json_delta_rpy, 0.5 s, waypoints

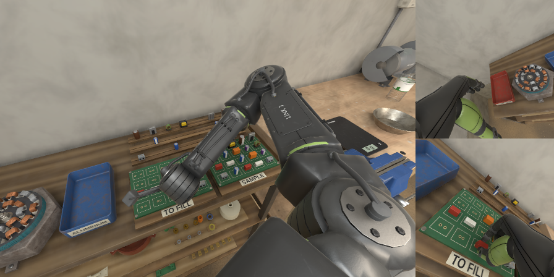R 382 -173 32, 2 -1 -100, 94 -35 2, 0, tips 15 36 124, 16 57 125, 7 45 63, -10 43 56, -22 42 51. L 461 372 329, 0 0 -100, -100 0 0, 96, tips 15 12 123, 21 -106 124, 4 -106 125, -13 -107 122, -28 -104 102. Base. Head -42 43. Camera 83 -53 546, 54 -48 -69, -66 -75 0

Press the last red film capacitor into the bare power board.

{"right": {"position": {"x": -1.2, "y": -0.2, "z": -14.4}, "rotation": {"roll": 0.9, "pitch": -0.4, "yaw": 0.0}, "thumb": {"thumb_x": 5.1, "thumb_y": 33.1, "thumb_z": -16.0}, "index": {"index_x": 6.2, "index_y": -31.5, "index_z": -17.5}, "middle": {"middle_x": 0.0, "middle_y": 0.0, "middle_z": -0.4}, "ring": {"ring_x": 0.1, "ring_y": -0.1, "ring_z": -0.2}, "little": {"little_x": 0.6, "little_y": 0.1, "little_z": 0.4}}, "left": {"position": {"x": -0.3, "y": 0.0, "z": 0.2}}, "base": {"forward": 0.1, "left": 0.0, "turn_left": 0.0}}
